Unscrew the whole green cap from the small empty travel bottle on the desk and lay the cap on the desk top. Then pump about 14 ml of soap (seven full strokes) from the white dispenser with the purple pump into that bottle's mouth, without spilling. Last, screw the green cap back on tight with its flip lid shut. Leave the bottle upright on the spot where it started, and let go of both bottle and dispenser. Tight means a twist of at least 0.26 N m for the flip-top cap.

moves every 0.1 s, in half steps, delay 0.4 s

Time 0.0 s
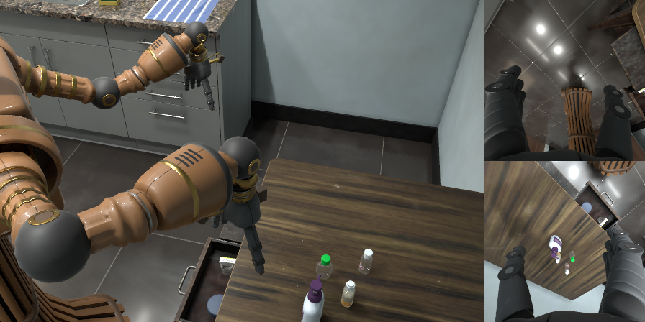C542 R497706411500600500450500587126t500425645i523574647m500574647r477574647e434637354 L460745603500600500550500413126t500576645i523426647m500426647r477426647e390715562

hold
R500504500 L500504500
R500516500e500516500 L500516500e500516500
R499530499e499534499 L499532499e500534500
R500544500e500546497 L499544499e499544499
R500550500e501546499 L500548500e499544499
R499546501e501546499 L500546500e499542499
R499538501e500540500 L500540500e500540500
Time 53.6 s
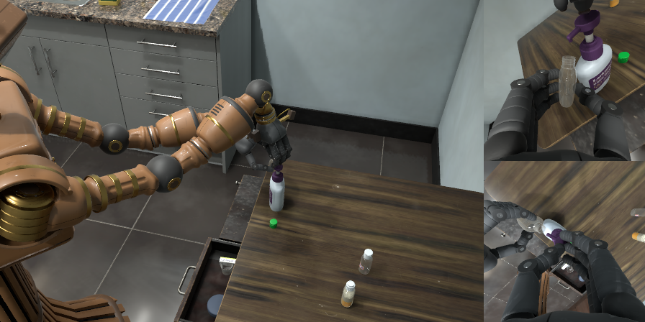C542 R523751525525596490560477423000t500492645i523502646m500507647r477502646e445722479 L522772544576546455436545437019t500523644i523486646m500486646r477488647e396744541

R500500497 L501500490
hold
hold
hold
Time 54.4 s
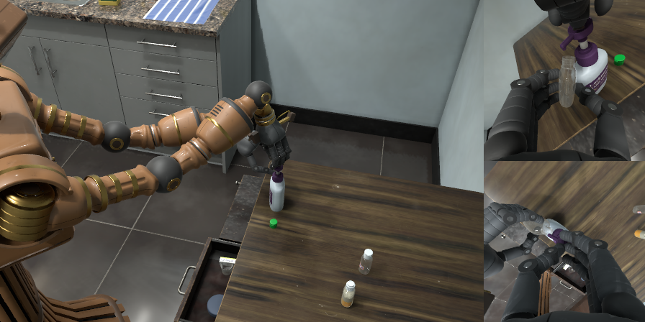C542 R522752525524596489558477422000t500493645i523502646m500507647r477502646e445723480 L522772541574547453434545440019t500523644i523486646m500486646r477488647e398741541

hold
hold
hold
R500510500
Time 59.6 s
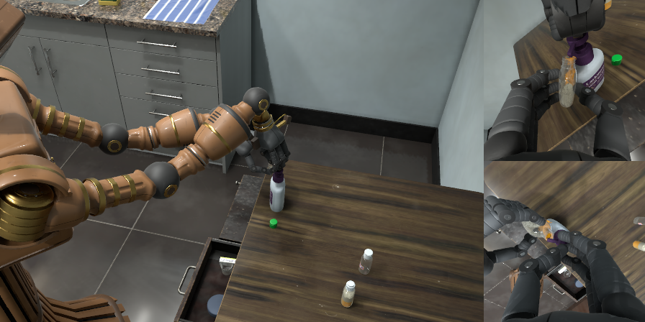C542 R522756525527596492567476429000t500497642i523500645m500510647r477500645e444727479 L521772541575547453434545440019t500523644i523486646m500486646r477488647e397743540

hold
L506504503
L507506504
L507506504
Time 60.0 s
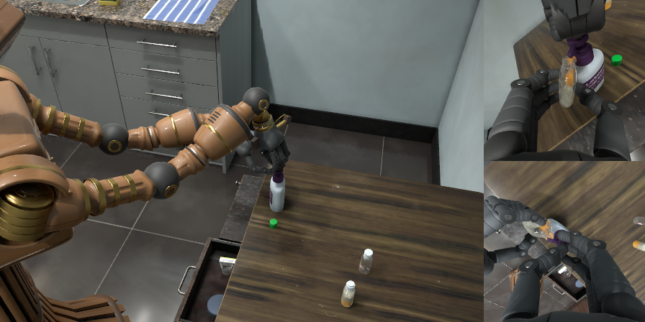C542 R522756525527596492567476429000t500497642i523500645m500510647r477500645e444728479 L521772540575547453434545440019t500523644i523486646m500486646r477488647e397743540

hold
R501526499 L503502500
hold
hold
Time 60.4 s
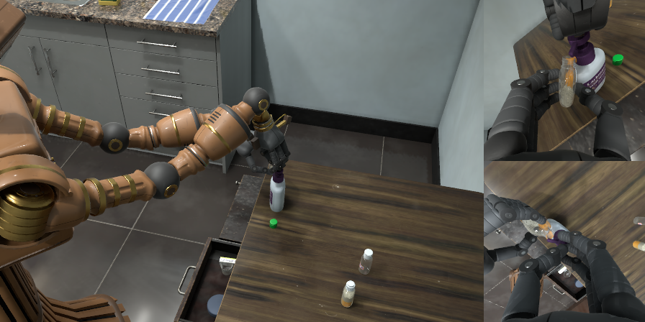C542 R522756525527596492566476429000t500497642i523500645m500510647r477500645e444728479 L522772541575547452434545440019t500523644i523486646m500486646r477488647e397743541

hold
hold
hold
hold
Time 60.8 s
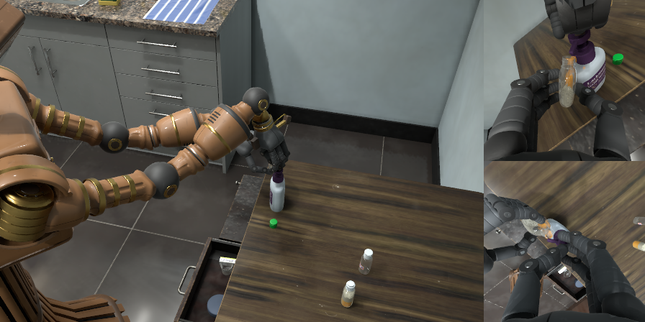C542 R522756525527596492567476429000t500497642i523500645m500510647r477500645e444728479 L521772541575547453434545440019t500523644i523486646m500486646r477488647e397742541

hold
hold
hold
hold
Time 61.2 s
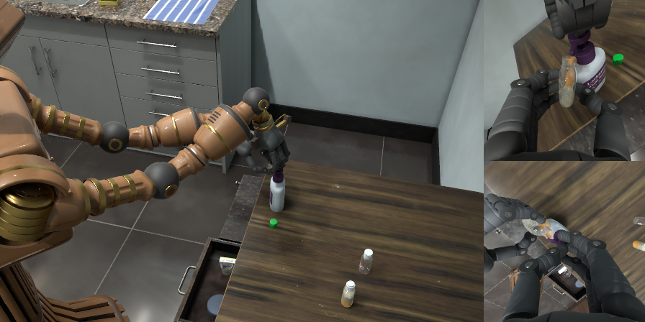C542 R522756525527596492567476429000t500497642i523500645m500510647r477500645e444728479 L521772541575547453434545440019t500523644i523486646m500486646r477488647e397742541

hold
hold
hold
R503522500500508503500
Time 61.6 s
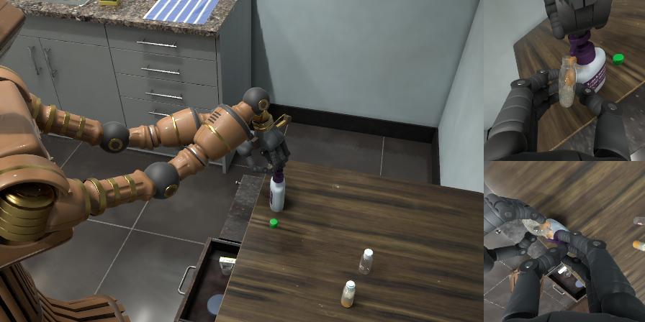C542 R522756525527596492567476429000t500497642i523500645m500510647r477500645e444728479 L521772541575547452434545440019t500523644i523486646m500486646r477488647e397742541

R504518499500514503500 Lt500472487i500518492
R504514499499522501500
R503510500499530501500
R501508499500532503500
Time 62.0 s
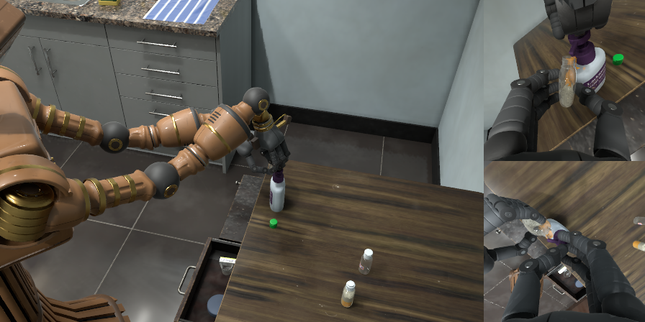C542 R522756525527596492566476429000t500497642i523500645m500509647r477500645e444728479 L521772541575547452434545440019t500523644i523486646m500486646r477488647e397742541

R501508499501530501500
R501508499500528500500
R501506499499522501500 L500500500
R500500497500512503500t500504499
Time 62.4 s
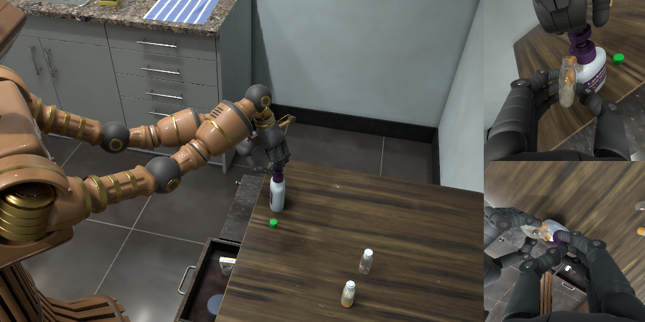C542 R522756525524596487552476418000t500497642i523500645m500509647r477500645e445724480 L522773541575547452434545440019t500524644i523486646m500487646r477488647e397742541

R500496497 L501502501
R500492500500500500500
R500486500500496500500m500491497 L500500500
R500484500504488501500t500501499i500503500m500494497r500502500
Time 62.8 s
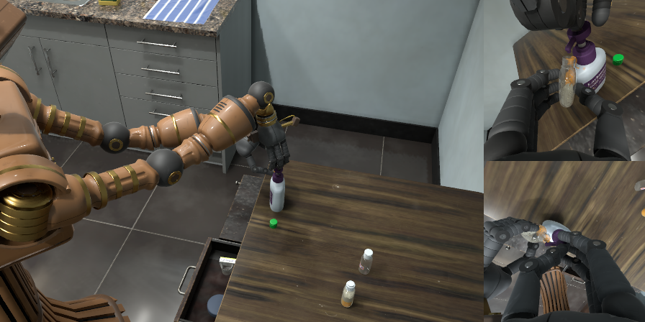C542 R523754525521596483537476410000t500497642i523500645m500509648r477500645e447718480 L522772541575547452434545440019t500524644i523486646m500487646r477488647e397742541

R500486497507482504500t500495501i500508501m500498498r500507501
R501492496510476507500t500492502i500511502m500502499r500510502
R501494496511472508500t500493501m500502499
R501500496511472508500t500495501r500505501
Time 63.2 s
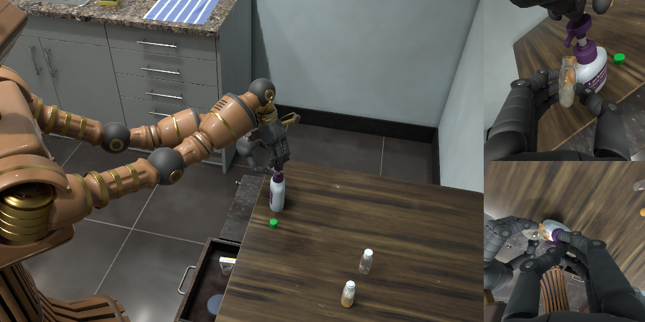C542 R523752525521596484539477411000t500496643i523500645m500509648r477500645e447717480 L522773541575547452434545440019t500524644i523486646m500487646r477488647e397742541

R501504496511472508500i500502500
R501504496510474507500 L500498500
R501504499509478506500
hold
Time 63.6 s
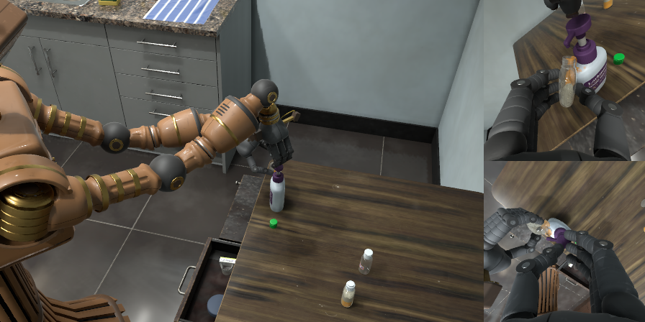C542 R523750525518598496556486419003t500489645i523510647m500510647r477509647e448720478 L522773541575547453434545440019t500524644i523486646m500487646r477488647e397742541

R499500499501498501500
hold
hold
R500500500
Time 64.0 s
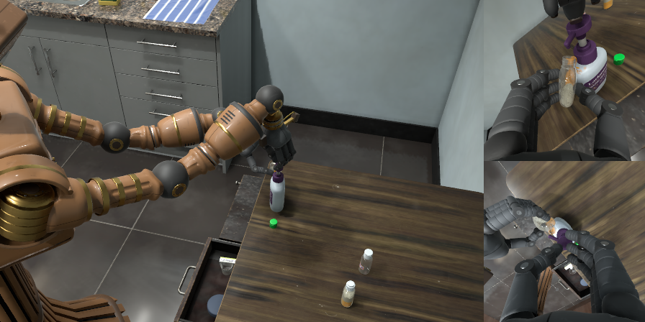C542 R523751525513599505570494429005t500488645i523511647m500511647r477511647e450723474 L522773541575547452434545440019t500524644i523486646m500487646r477488647e397742541

hold
hold
hold
hold
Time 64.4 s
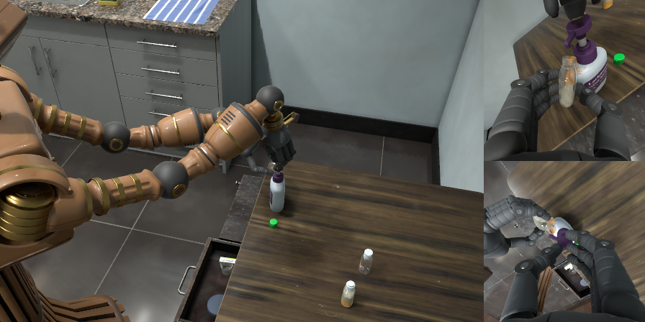C542 R523751524513599505571495429005t500488645i523511647m500511647r477511647e450723474 L522773541575547452434545440019t500524644i523486646m500487646r477488647e397742541

L499498499
hold
R500500500 L499500499
R501500499 L501500499
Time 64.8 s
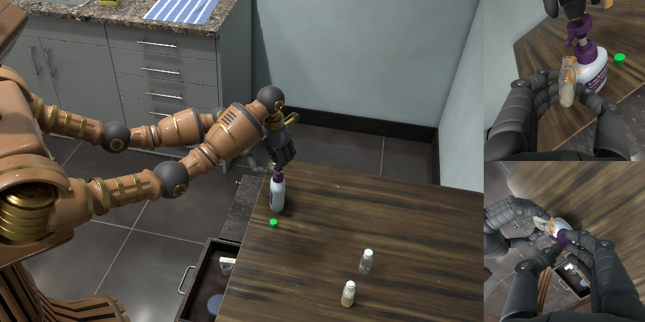C542 R523752525513599505571495429005t500488645i523511647m500511647r477511647e450723474 L522773541575547453434545440019t500524644i523486646m500487646r477488647e397742541

R503500497
L501498499
hold
hold
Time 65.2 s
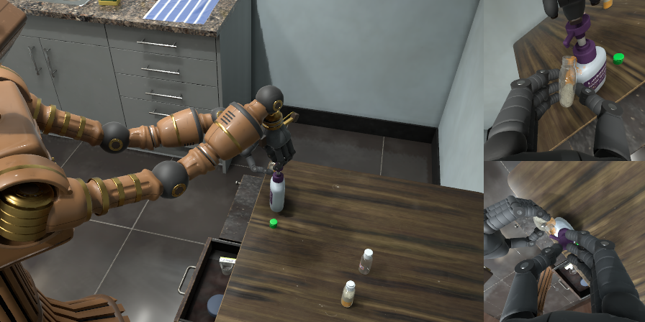C542 R523751525513599505571495429005t500488645i523511647m500511647r477511647e450723474 L522773541575547453434545440019t500524644i523486646m500487646r477488647e397742541

R497498503 L496500501
hold
hold
L500498500
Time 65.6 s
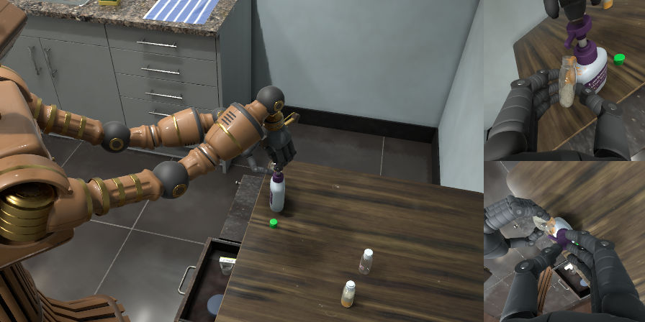C542 R523751524513599505570495429005t500488645i523511647m500511647r477511647e450723474 L522773541575547452434545440019t500524644i523486646m500487646r477488647e398742541

hold
L500498500
R499500499
hold
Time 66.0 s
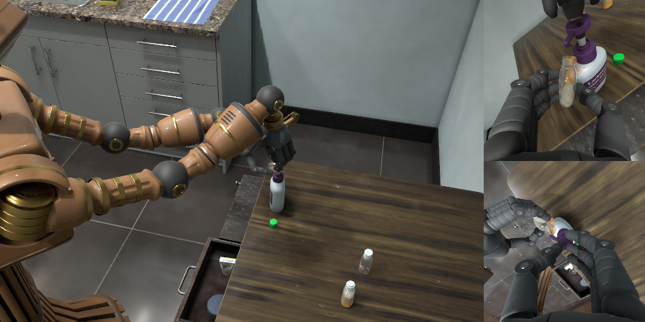C542 R523751525513599505571495429005t500488645i523511647m500511647r477511647e450723474 L522773541575547452434545440019t500524644i523486646m500487646r477488647e397742541

hold
hold
hold
hold
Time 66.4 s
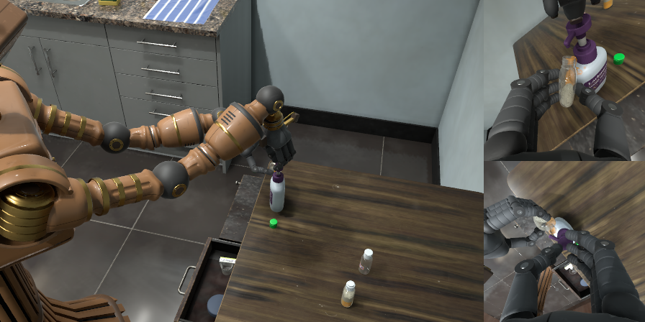C542 R523751525513599505571495429005t500488645i523511647m500511647r477511647e450723474 L522773541575547452434545440019t500524644i523486646m500487646r477488647e397742541

hold
hold
hold
hold
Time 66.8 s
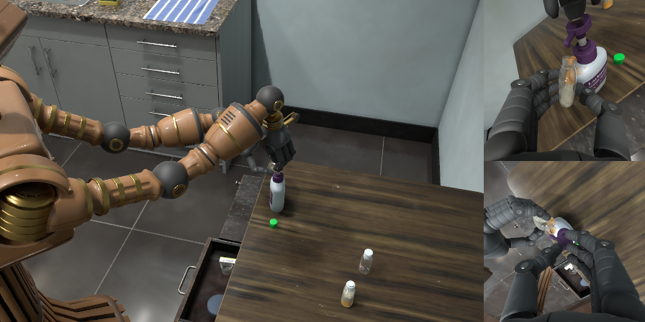C542 R523751525513599505571495429005t500488645i523511647m500511647r477511647e450723474 L522773541575547452434545440019t500524644i523486646m500487646r477488647e397742541

hold
R497498500499492499500 L497498497
R499502501496484496500 L494498497
R499506504497486497500 L494500500
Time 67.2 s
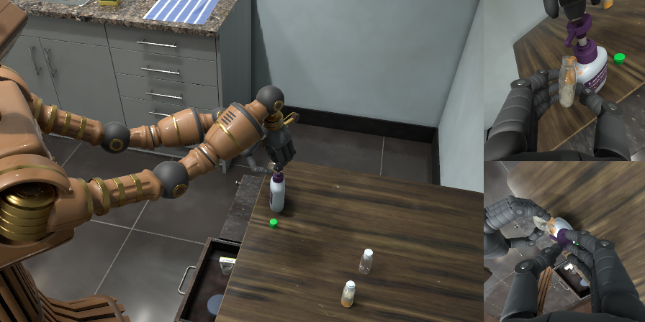C542 R523752525513599505571495429005t500488645i523511647m500511647r477511647e450723474 L522773541575547452434545440019t500524644i523486646m500487646r477488647e397742541

R500508503499492499500 L494500500
R500512500
R499514499501498499500
R499514499
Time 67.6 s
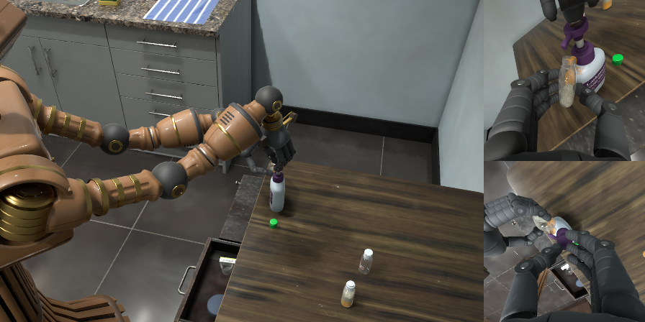C542 R523752524514599505575492435005t500488645i523511647m500511647r477511647e449723474 L521773540575547452434545440019t500524644i523486646m500487646r477488647e397743540

R500518500
R501520499t500499500
R499518499
Rm500501501
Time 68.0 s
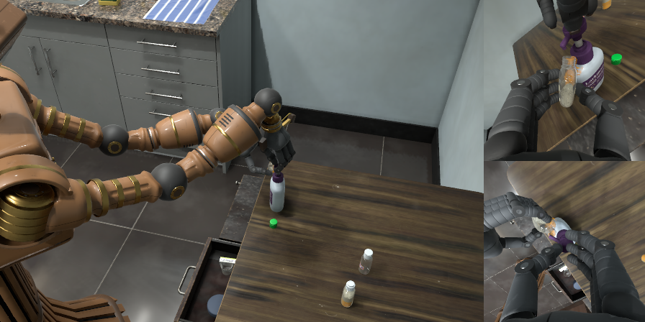C542 R523754525515599505577492437005t500488645i523511647m500511646r477511647e449725474 L521773540575547453434545440019t500524644i523486646m500487646r477488647e396744540

R500514500m500501502
hold
hold
Rm500502502
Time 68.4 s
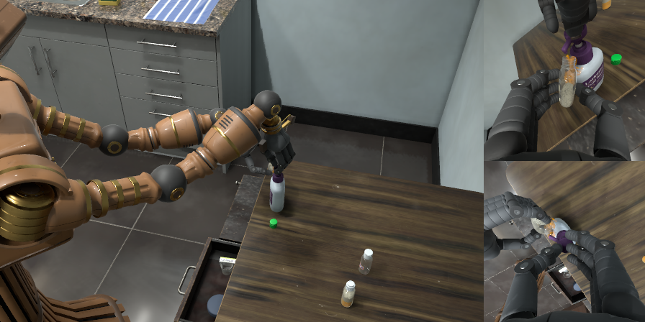C542 R523755525515599506577491437005t500488645i523511647m500510646r477511647e449726474 L521772540575547452434545440019t500524644i523486646m500487646r477488647e396744540

hold
hold
Rt500499501 L500500500
Rm500503502
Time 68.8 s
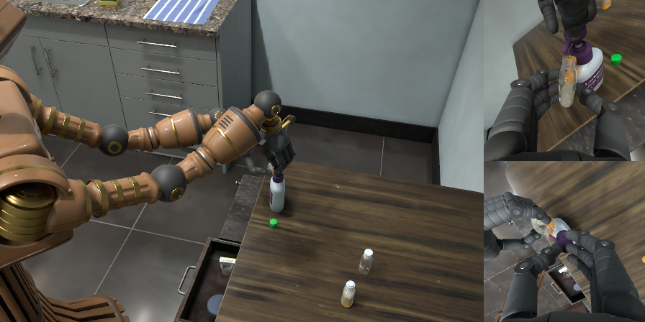C542 R523755525515599505577491437005t500487645i523511647m500510646r477511647e449726474 L521772540575547452434545440019t500524644i523486646m500487646r477488647e396744540

hold
hold
Rm500504503
R499512499 L500498500
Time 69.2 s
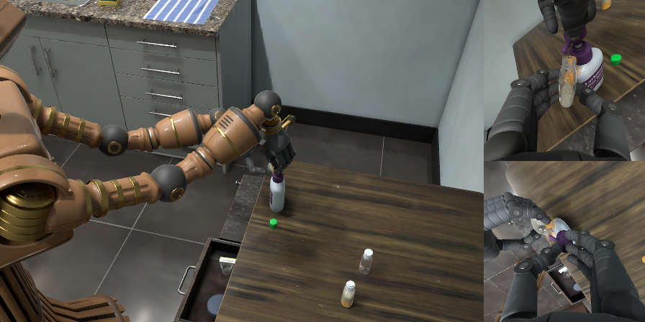C542 R523755525515599505577491437005t500487645i523511647m500510646r477511647e449726474 L520772540575547452434545440019t500524644i523486646m500487646r477488647e396744540

hold
hold
Rt500500499 L504502499
R500514497
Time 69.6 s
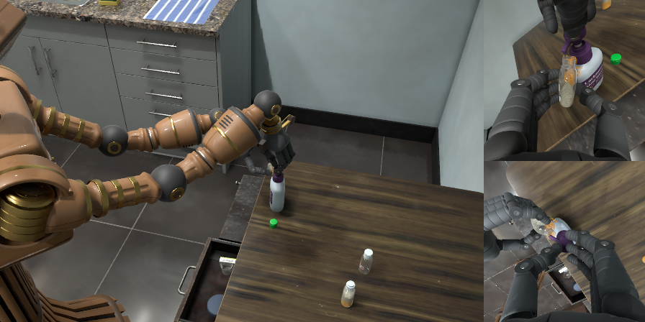C542 R523755525515599505577491437006t500487645i523511647m500511647r477511647e449726474 L520772540575547453434545440019t500524644i523486646m500487646r477488647e396744540

Rm500504502
hold
Rm500505502
hold
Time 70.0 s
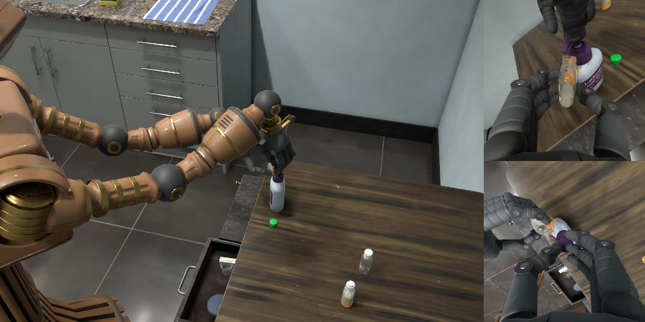C542 R523755525515599505577491437005t500487645i523511647m500510647r477511647e449726474 L520772540575547452434545440019t500524644i523486646m500487646r477488647e396744540

R497516500m500506502
R497522500
R499528499
R500530500m500506503
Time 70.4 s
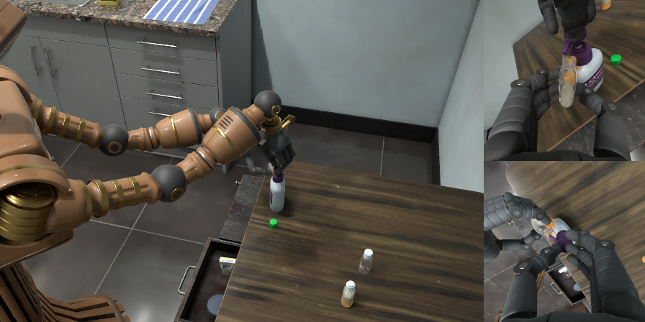C542 R523755525516599506577491437005t500487645i523511647m500509646r477511647e449726474 L521772540575547452434545440019t500524644i523486646m500487646r477488647e396744540

R500530500t500500501
Rm500506504
R499528499499502504500 L504504501
R501524499499510504500 L506504503
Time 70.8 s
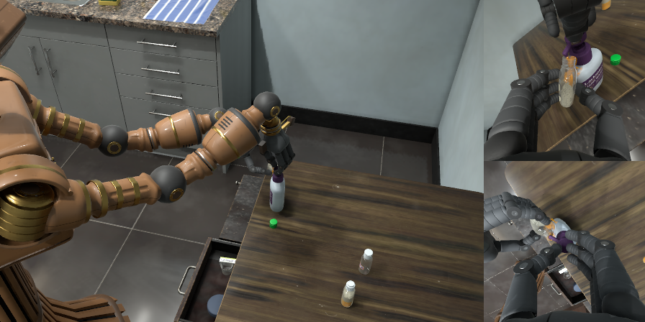C542 R523756525516599506577491437006t500487644i523511647m500511646r477511647e448727474 L520772540575547452434545440019t500524644i523486646m500487646r477488647e396744540

R501520499499516504500 L509502503
R499516499500522503500m500506505 L510502501
R499512499500528503500 L510502501
R501510499500528503500 L508500500
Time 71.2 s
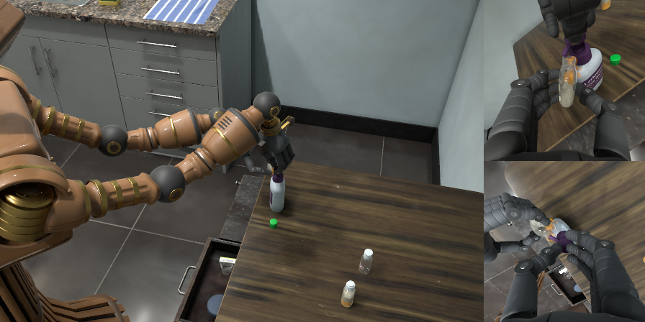C542 R523756525516599505576491436006t500488645i523511647m500511645r477511647e448726474 L520772540575547452434545440019t500524644i523486646m500487646r477488647e396744540

R501508499500524503500 L507500501
R499506499500518503500 L506500500
R499504499500512503500m500508503
R499500499 L501502499
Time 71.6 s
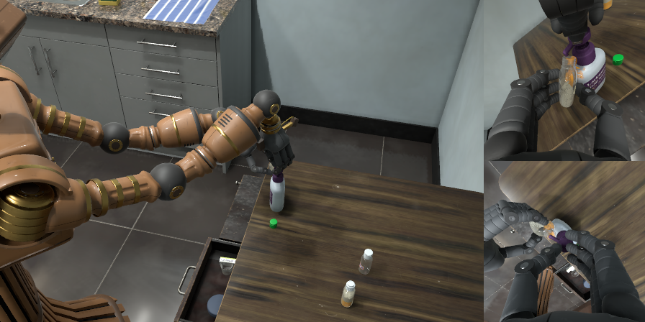C542 R523756525516599502564491423005t500487645i523511647m500510647r477511647e448725475 L522772541575547452434545440019t500524644i523486646m500487646r477488647e397742541

R499494499
R500492497m500508502
R500492497500498500500
Rm500505501
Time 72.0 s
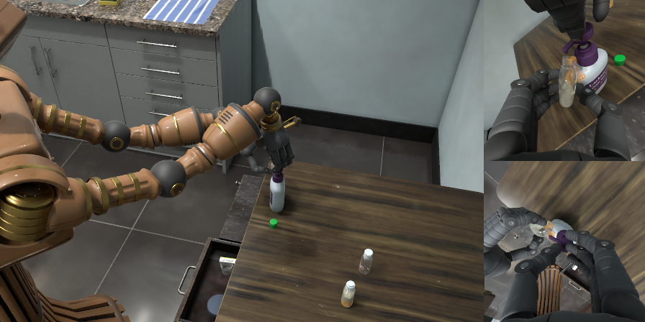C542 R523754525516599501555492417006t500487645i523511647m500510647r477511647e449723476 L523772541575547452434545440019t500524644i523486646m500487646r477488647e398741541

R499496501m500496498
Rm500494498
Rm500494498 L499498499
R499498499
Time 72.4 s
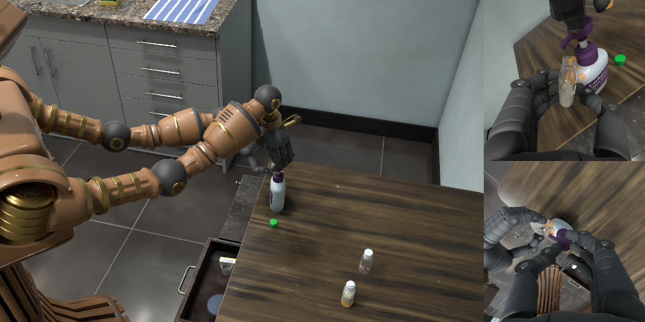C542 R523753525515599500555492417012t500487645i523511647m500517649r477511647e449722476 L523772541575547452434545440019t500524644i523486646m500487646r477488647e398741541

R501500501
hold
hold
R497498500
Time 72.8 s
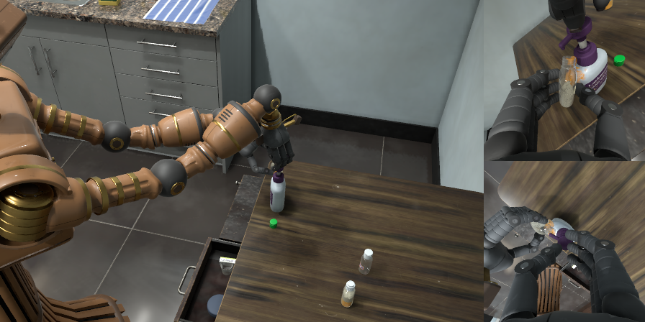C542 R523752524515599501555492417007t500487645i523511647m500512647r477511647e449722475 L523772540574547452434545440019t500524644i523486646m500487646r477488647e398741541

hold
hold
R501510496500498500500 L500500497
R503520494500494500500 L500500494
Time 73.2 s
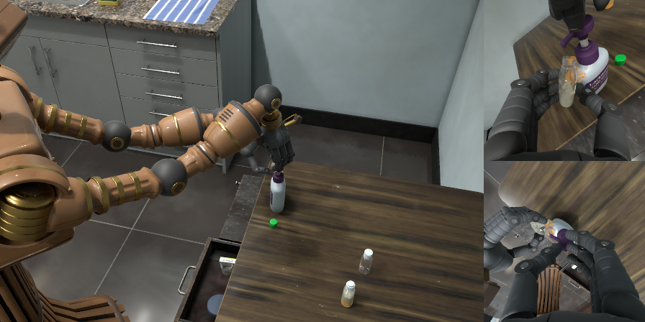C542 R523752525515599501555492417007t500487645i523511647m500511647r477511647e449722476 L523772541575547452434545440019t500524644i523486646m500487646r477488647e398741541

R501524496
R499528499
R500532500t500501499m500502501
R500536500
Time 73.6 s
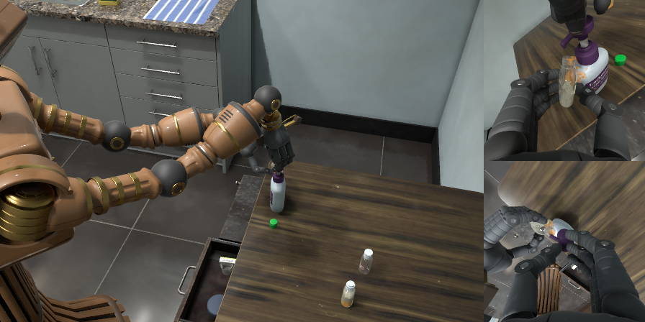C542 R523753525516599501556492418006t500487645i523511647m500510646r477511647e449723476 L523772540575547452434545440019t500524644i523486646m500487646r477488647e398741541

hold
hold
R501514499
R501498499m500502503
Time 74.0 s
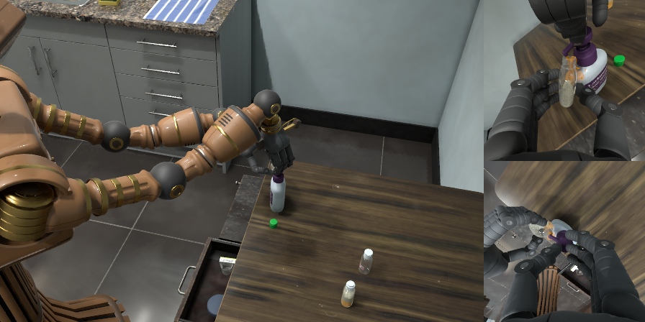C542 R523756524516599501557492419005t500487645i523511647m500510645r477511647e449724475 L523772540575547452434545440019t500524644i523486646m500487646r477488647e398741541

R501486499
R499482499t500501500
R499488499m500503502 L500498500
R500496500
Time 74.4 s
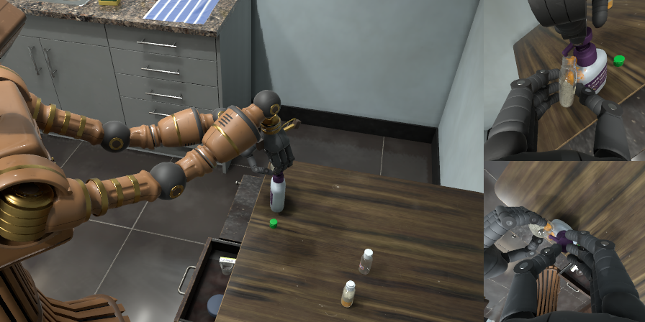C542 R523756524516599501557492419006t500487645i523511647m500510645r477511647e448725475 L523772540575547452434545440019t500524644i523486646m500487646r477488647e398741541

R501498499m500500499
Rt500499501m500499499
hold
R499498499
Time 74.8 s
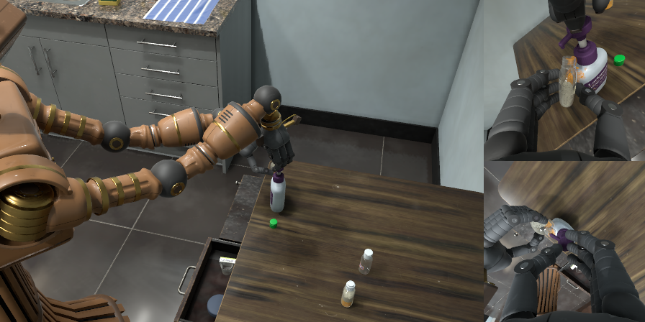C542 R523753525515599501558492419007t500488645i523511647m500512648r477511647e449723475 L523772540575547453434545440019t500524644i523486646m500487646r477488647e398741541

hold
R500500500
R499506501
R499512501
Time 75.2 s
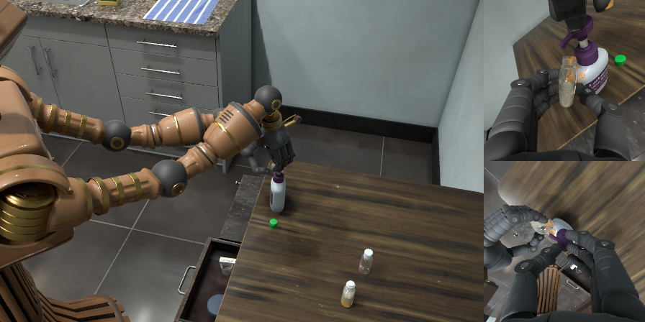C542 R523753524515599501557492419007t500487645i523511647m500512647r477511647e449723475 L523772540575547452434545440019t500524644i523486646m500487646r477488647e398740541

R500518500
R500528500t500501499
R500534500m500499500
R499536501 L503502500
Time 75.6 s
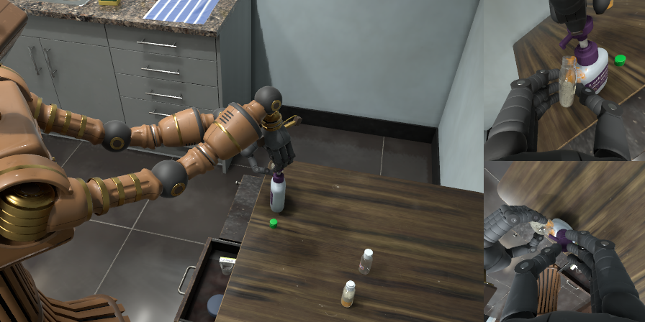C542 R524753524516599501557492418007t500487645i523511647m500511647r477511647e449723475 L523772540575547452434545440019t500524644i523486646m500487646r477488647e398741541

R499532501
Rm500499501
R500518500
R500504500
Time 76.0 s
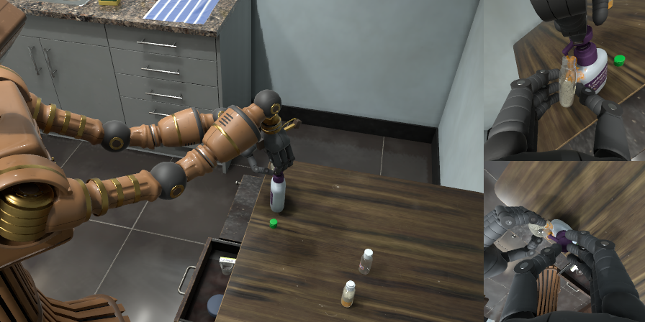C542 R524756524516599501557492418007t500487645i523511647m500511646r477511647e449724475 L523772540575547453434545440019t500524644i523486646m500487646r477488647e398741541

R500490500m500498502
R499482501
R499486501 L500498500
hold
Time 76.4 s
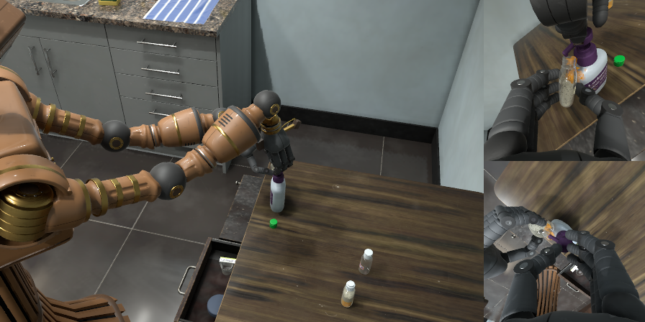C542 R523756524516599501557491419007t500487645i523511647m500512646r477511647e448725475 L523772540575547453434545440019t500524644i523486646m500487646r477488647e398741541

R500504500m500500499
R499512499m500501499 Lt500470486i500517493m500517493r500516493
R499520499
R499526499
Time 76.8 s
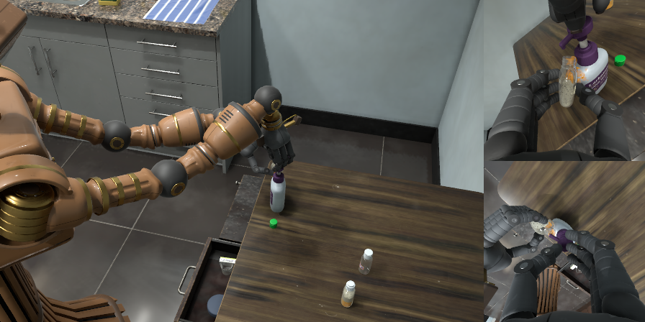C542 R523753525515599501557492419005t500488644i523511647m500510648r477511647e449723475 L523772540575547452434545440019t500524644i523486646m500487646r477488647e398741541

R499530499m500502501
R499536499t500500501 L501502499
R500534500m500503502 L501502501
Rt500499501
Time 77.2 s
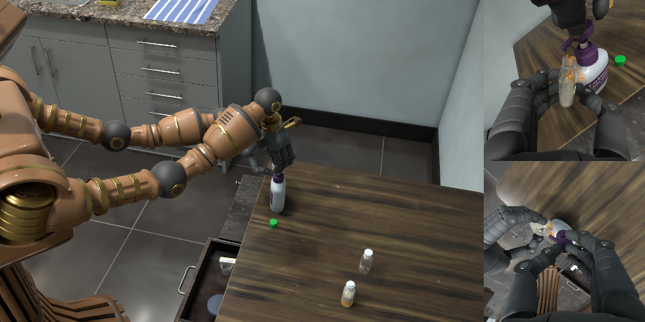C542 R524755524516599501557492418004t500488644i523511647m500510646r477511647e449723475 L523772540575547452434545440019t500523644i523486646m500486646r477488647e398741541

R500518500
R500504500 L504504501
R500490500m500502503
R499482499t500498502
